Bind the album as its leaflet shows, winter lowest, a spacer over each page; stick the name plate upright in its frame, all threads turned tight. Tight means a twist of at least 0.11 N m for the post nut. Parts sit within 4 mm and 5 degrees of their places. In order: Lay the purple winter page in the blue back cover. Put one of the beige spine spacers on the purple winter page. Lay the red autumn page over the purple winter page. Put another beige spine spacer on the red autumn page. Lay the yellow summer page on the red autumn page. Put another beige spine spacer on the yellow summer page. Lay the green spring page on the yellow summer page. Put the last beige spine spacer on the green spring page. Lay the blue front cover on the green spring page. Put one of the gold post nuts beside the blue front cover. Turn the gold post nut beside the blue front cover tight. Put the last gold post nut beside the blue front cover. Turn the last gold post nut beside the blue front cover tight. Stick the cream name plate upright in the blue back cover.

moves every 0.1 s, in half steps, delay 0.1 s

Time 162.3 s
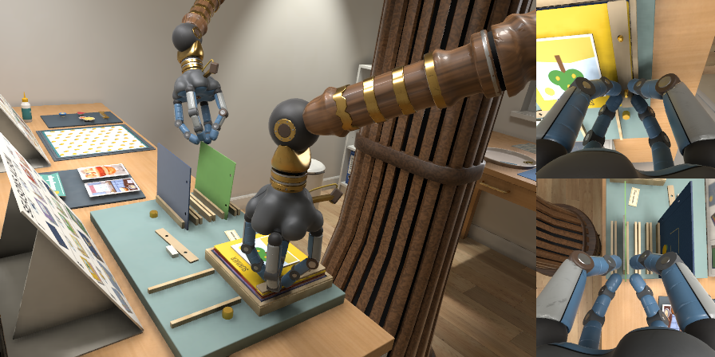C523 R466585517527581449406534503025t500478679i522500679m500523679r478500679e469474640 L515613408500600501597500476017t500519677i518495677m503482677r478504676e599488375

R501526498 L504484499i511505503m497488503r493496503
R501520498t500503500i497500500m500497500r503500500 L503470499i505503501m499495501r496499501
R502512501t500505500i495500500m500495500r505500500 L503456499i501501500m500499500r499500500
Rt500505500i494500500m500495500r505500500 L502448501t500502500i502500500m501499500r498500500
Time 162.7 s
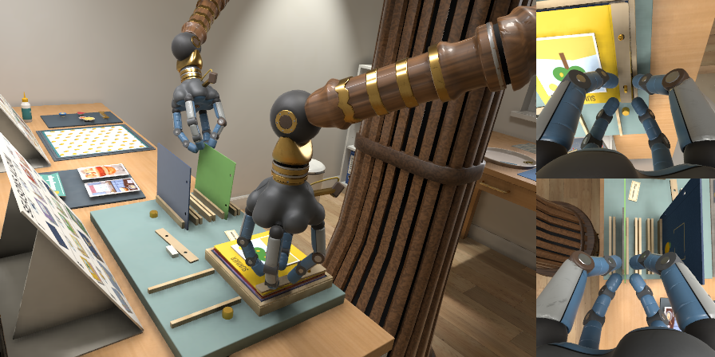C523 R465591516527581448406533503023t500479679i521500679m500522679r479500679e470478639 L515608408500600500597500476037t500528679i529500679m499471679r472500679e600487374

Rt500506500i494500500m500495500r506500500 L503442503t500508500i507500500m501493500r492500500
Rt500506500i494500500m500495500r506500500 L502440501t500513500i513500500m500487500r487500500
Rt500506500i494500500m500495500r506500500 L503452499t500517500i517500500m500483500r483500500e498470487
Rt500506499i494500499m500494499r506500499 L503466499t500518500i519500500m500481500r482500500
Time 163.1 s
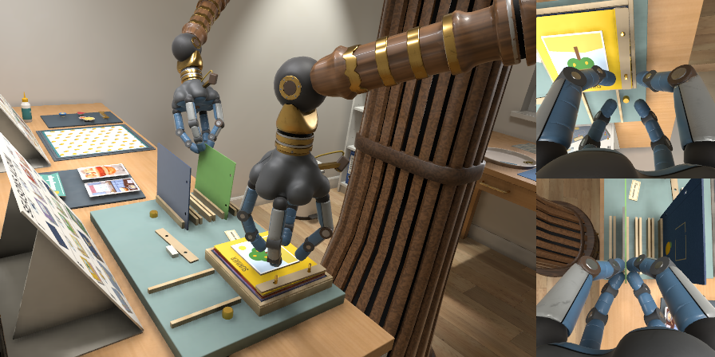C523 R465591516527581448406533503010t500486679i515500680m500516679r485500680e470479639 L515596408500600500597500476055t500538679i537500679m500463679r463500679e602481371

Rt500501499i498500499m500494499r507500499 L502484501t500518500i519500500m500481500r481500500
Rt500506497i491500495m500493496r508500496 Lt500517500i519500500m500481500r481500500
Rt500515491i478499486m500481487r520500486 Lt500517500i519500500m500481500r481500500
Rt500523485i467499477m499470478r531501477 L504498501t500517500i519500500m500481500r481500500
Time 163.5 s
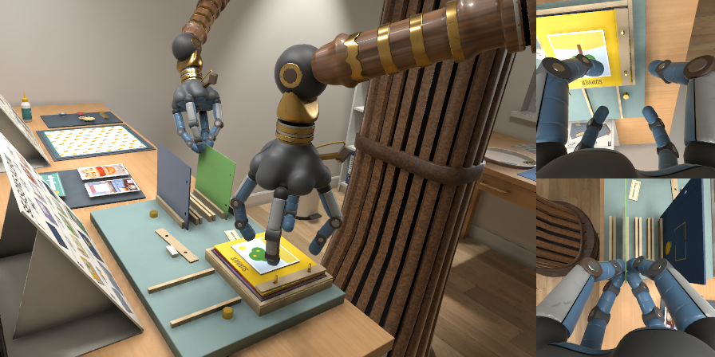C523 R465591516527581449406533503006t500487680i513500680m501513680r488499680e470479639 L515593408500600501597500476095t500558679i556500679m500443679r444500679e602478370

Rt500524483i465499474m499468476r534500474 L504498501t500518500i519500500m500481500r481500500
Rt500523484r533500475 Lt500518500i519500500m500481500r481500500
Ri467498475 Lt500518500i519500500m500482500r481500500
Lt500519500i518500500m500482500r481500500
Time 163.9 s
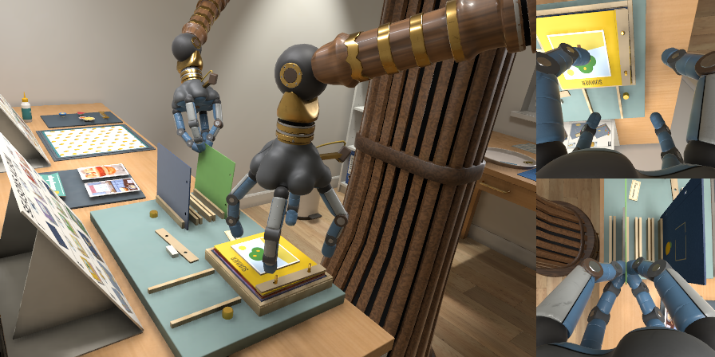C523 R465591516527581449406533503002t500490678i511501679m500511678r490500678e470479638 L516593408500600501597500476145t500583679i582500680m500418679r418500679e602478370

Lt500516499i518500499m500482499r482500499
Lt500517499i518500499m500482499r482500499
Lt500512500i513500499m500486499r487500499
Lm500492500
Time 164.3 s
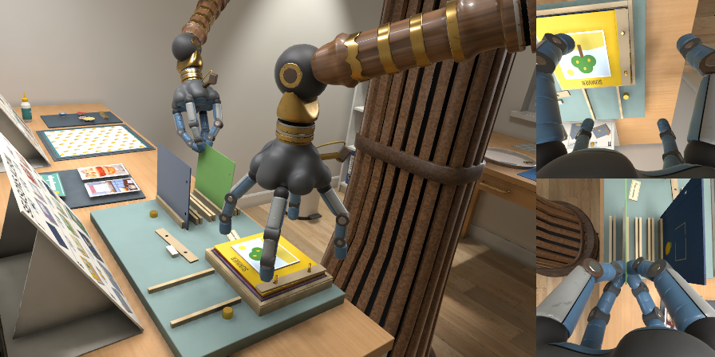C523 R465591516527581449406533503002t500490678i511501679m500511678r490500678e470479638 L516593408500600501597500476184t500602679i602500679m500398679r398500679e602478370

Li502500500
hold
hold
R504482501 L501490504497506503500
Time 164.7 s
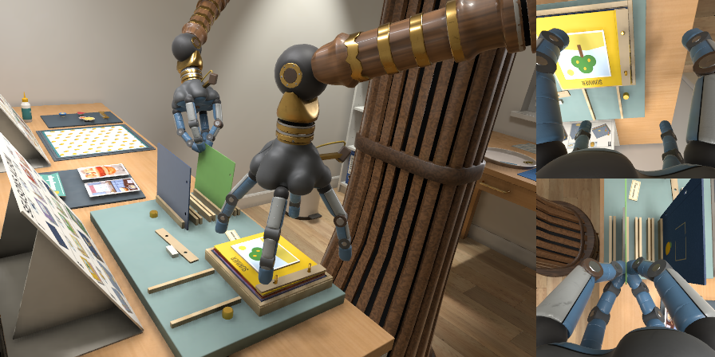C523 R465591516527581449406533503002t500490678i511501679m500511678r490500678e470479638 L516593408500600501597500476195t500610679i610500679m500390679r390500678e602478370

R506462502 L501480509491512508500
R507450504 L503468516487518513500
R507444504e489462509 L502458521484526516500
R508424502 L500448527479534520500
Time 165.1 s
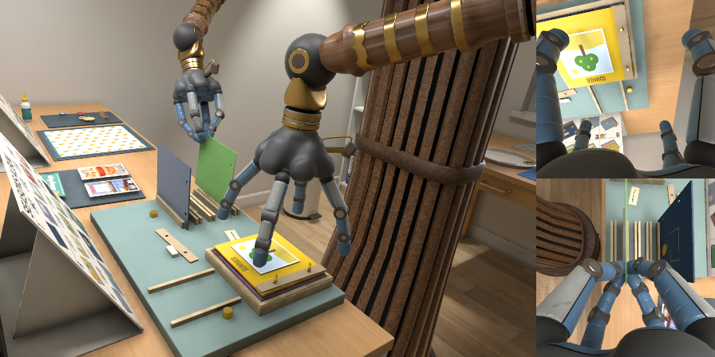C523 R466583517526582449406533504002t500490678i511501679m500511678r490500678e470475641 L515588410493600494594505465195t500610679i610500679m500390679r390500678e603475369

R510406503 L500442532474538523500
R513398506 L500436534473540525500
R513394506e498436520 L500434534472542527500
R511396499502500494500e487436506 L500434532471544526500
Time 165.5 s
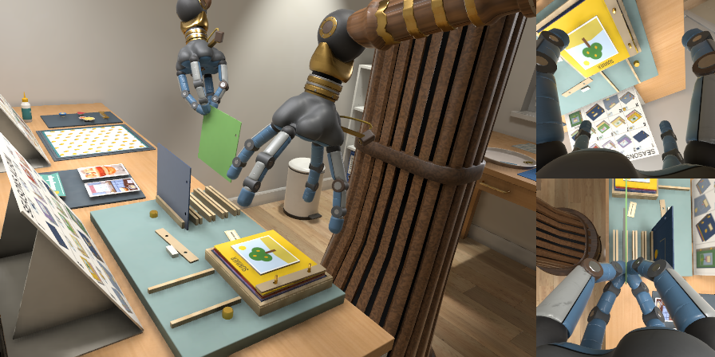C523 R467563518526582449406533504002t500490678i511501679m500511678r490500678e469462646 L514574416471594480577510437195t500610679i610500679m500390679r390500678e605469366

R509408486504502489500e478448491 L500434532471544526500
R502450461509508478500t500522485i467497475 L499436529472542527500
R495494437515512467500 L496442532475540526500
R493514424519512462500 L486456544478534522500e479492500
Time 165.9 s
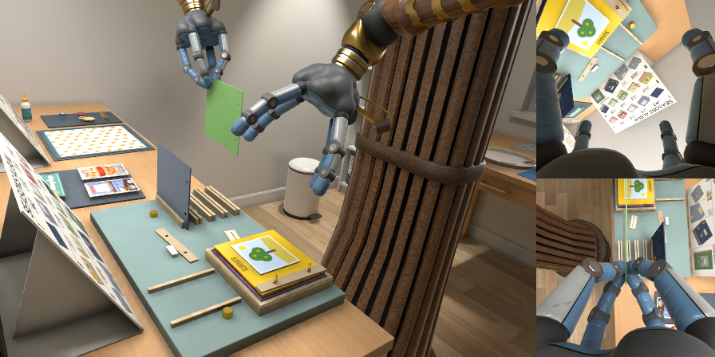C523 R468548513534581452410543510002t500490678i511501679m500511678r490500678e464451644 L512559423446581475550507414195t500610679i610500679m500390679r390500678e606462364

R491516424519512462500 L477470560482528517500e453512510
R492516426519514462500 L465488577488518511500
R495516429518514464500 L459504588494508506500
R495516431518514464500 L458514592
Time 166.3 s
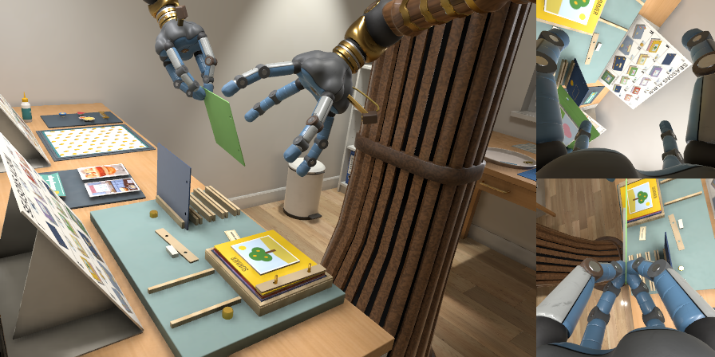C523 R467551496553575459428565526002t500490678i511501679m500511678r490500678e451459623 L505554438434571478533501406195t500610679i610500679m500390679r390500678e597464366

R495516431517516466500 L458516592497502503500e412570552
R496516434517514468500 L459514588e415560555
R496514440515512471500 L462514580499502502500e428550553
R499510456511510478500 L470510562499502502500
